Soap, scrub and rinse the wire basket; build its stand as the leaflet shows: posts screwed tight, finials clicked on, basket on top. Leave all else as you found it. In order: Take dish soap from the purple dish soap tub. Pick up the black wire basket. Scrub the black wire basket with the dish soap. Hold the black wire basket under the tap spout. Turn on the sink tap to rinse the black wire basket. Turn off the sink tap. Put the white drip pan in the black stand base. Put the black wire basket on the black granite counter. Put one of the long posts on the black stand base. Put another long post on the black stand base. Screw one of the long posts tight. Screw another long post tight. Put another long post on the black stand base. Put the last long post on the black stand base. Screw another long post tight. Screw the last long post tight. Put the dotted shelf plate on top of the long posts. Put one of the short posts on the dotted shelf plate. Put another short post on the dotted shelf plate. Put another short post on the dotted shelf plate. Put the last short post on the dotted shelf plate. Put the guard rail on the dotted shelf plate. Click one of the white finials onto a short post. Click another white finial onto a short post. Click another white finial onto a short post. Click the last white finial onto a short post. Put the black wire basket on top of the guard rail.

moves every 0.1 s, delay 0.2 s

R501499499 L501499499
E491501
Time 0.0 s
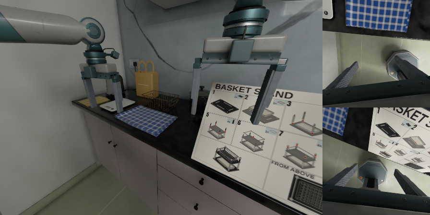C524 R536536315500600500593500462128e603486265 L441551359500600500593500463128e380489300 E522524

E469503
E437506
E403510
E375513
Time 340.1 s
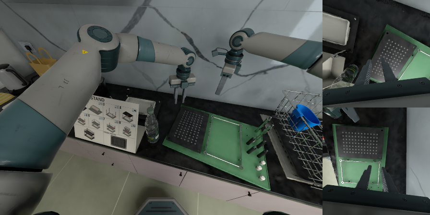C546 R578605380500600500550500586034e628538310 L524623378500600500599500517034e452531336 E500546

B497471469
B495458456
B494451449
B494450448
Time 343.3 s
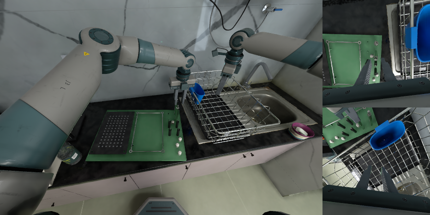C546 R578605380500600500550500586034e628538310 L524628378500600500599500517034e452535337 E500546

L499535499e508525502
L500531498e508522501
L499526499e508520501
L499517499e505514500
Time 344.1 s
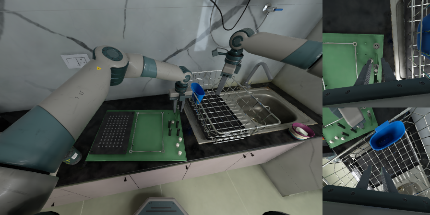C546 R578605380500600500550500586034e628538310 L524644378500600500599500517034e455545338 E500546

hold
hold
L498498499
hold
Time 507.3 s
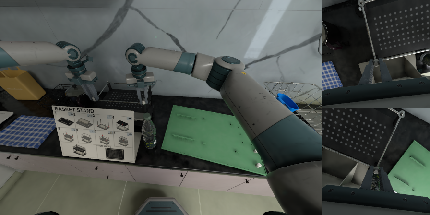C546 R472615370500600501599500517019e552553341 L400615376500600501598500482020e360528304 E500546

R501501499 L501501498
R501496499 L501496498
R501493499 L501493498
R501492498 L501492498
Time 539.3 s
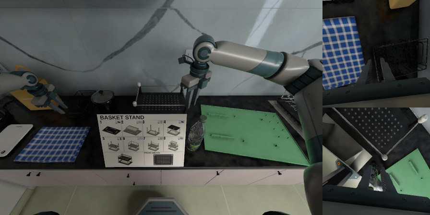C546 R533604352500600500582499557030e613549324 L340641377500598517500483598030e343547284 E500546

L501537503
L501541504
L501541505
L502540506e513522519
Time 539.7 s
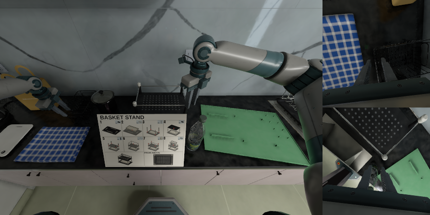C546 R533604352500600500582499557030e613549324 L340651379500599517499483599036e345551288 E500546

L501536506e514521520
L501531505e513519517
L501520503e510513513
hold
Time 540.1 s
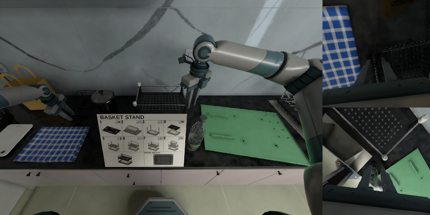C546 R533604352500600501582499557030e613549324 L340664381501599517499483599036e349558293 E500546

L501502499
hold
hold
hold
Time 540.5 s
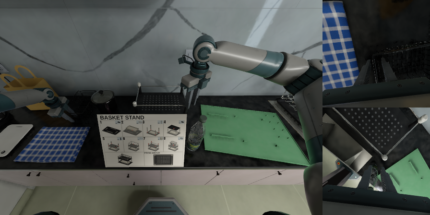C546 R533604352500600500582499557030e613549324 L340667381500599517499483599036e350559294 E500546

L501498499500500500464
hold
hold
L501498499
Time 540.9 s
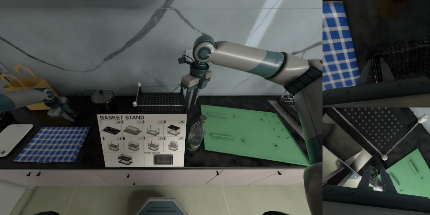C546 R533604352500600500582499557030e613549324 L340667381500599517499483599006e350559294 E500546

hold
hold
hold
hold
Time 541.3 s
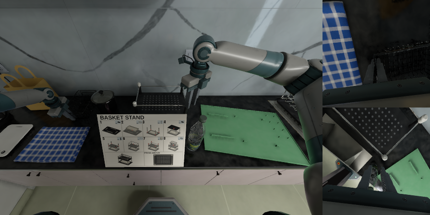C546 R533604352500600500582499557030e613549324 L340667381500599516499484599005e350560295 E500546

L501495499
L501482499
L501466499501502500500
L501447499501506500500
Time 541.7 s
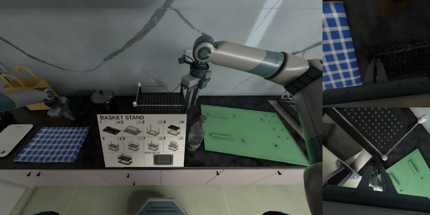C546 R533604352500600500582499557030e613549324 L340666381500599516499484599005e350559294 E500546

L502435498501510500500e491473486
L502428499501514500500e492472486
L502426499501515500500e494473490
L502426499501516500500e496474492
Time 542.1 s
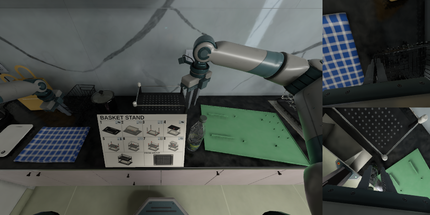C546 R533604352500600500582499557030e613549324 L340648381502599517509483598005e346551289 E500546

L504426499500516500500e499474494
L510427499500517500500e501475497
L520431500500519500500e503478500
L534439502501520500500e505479504
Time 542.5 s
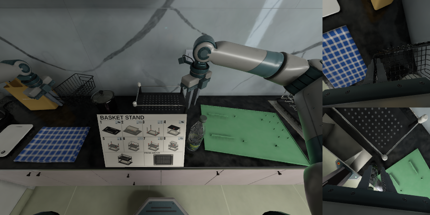C546 R533604352500600500582499557030e613549324 L341624381505599516527483595005e345542286 E500546

L548450504501521500500e508480509
L560464506500520500500e511485513
L567475507500519499500e513488517
L571484507500518499500e515490520
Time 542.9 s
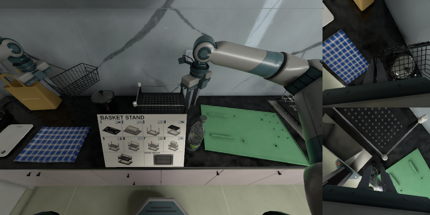C546 R533604352500600500582499557030e613549324 L354607383508599515548483586005e346535287 E500546

L573488507500518499500e517490522
R501499498 L573490506501517499500e518492524
L573490506501517499500e521490526
L573490506501517499500
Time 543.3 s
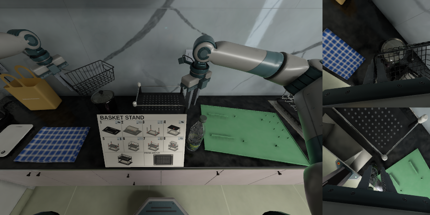C546 R533604352500600500582499557030e613549324 L377603385510599513565484574005e351531293 E500546

L573490506500517499500
L573490507500517499500
L573491507500517499500e532494533
L573491506500517499500e535492533
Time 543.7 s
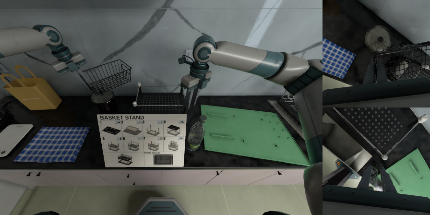C546 R533604352500600500582499557030e613549324 L400600388513599510578484560005e359528302 E500546

L573491506501517499500e536493532
L572490506501517499500e539493532
L572490506501517499500e542495533
L572490506500517499500e545496532
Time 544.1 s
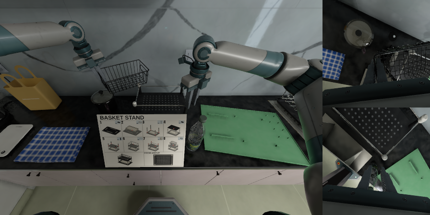C546 R533604352500600500582499557030e612549324 L424598390514599508588484544005e370525311 E500546

L572490506500517499500e548498532
L572490506500517499500e551499531
L572491506500517499500e554500530
L571494506501518499500e554503528
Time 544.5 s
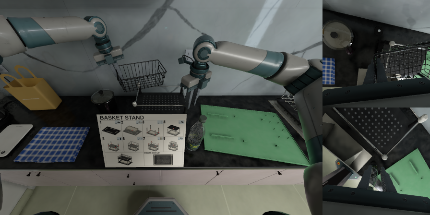C546 R533604352500600500582499557030e612549324 L447595392516599504595484526005e385523321 E500546

L566499506501518499500e553507526
L548510503501515499500e539512520
L527520501500512499500e523516513
L509519499
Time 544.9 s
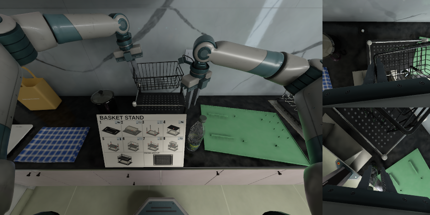C546 R533604352500600500582499557030e612549324 L468595395516599501599484506005e401524329 E500546

L501511499
hold
hold
hold
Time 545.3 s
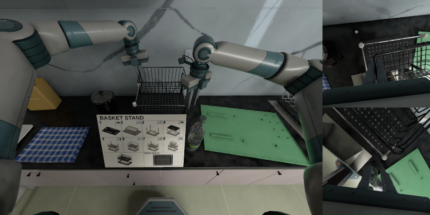C546 R533604352500600500582499557030e612549323 L471600395516599500599484500005e403527331 E500546

L500498498500500499500
L499505499
L496517499500500501500
L495530499
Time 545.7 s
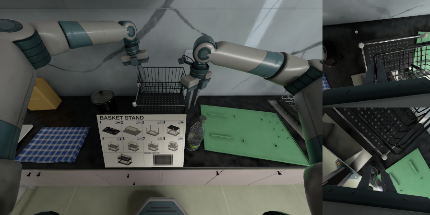C546 R533604352500600500582500557030e612549324 L471600395516599500599484500005e403527331 E500546

L497538499
L499541498
L500541498e505523507
L500540498
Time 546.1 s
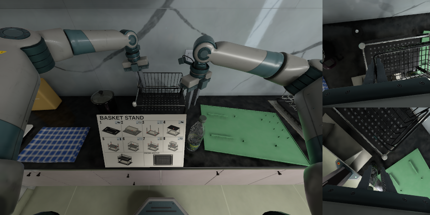C546 R533604352500600500582500557030e612549324 L470612395515599500599485500005e403533332 E500546

L500536498500501499500
L500530498
L500522499
L500515499
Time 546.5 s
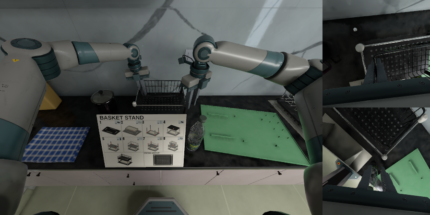C546 R533604352500600500582499557030e612549324 L470624395515599500599485500005e403539333 E500546

hold
L500502498
hold
hold
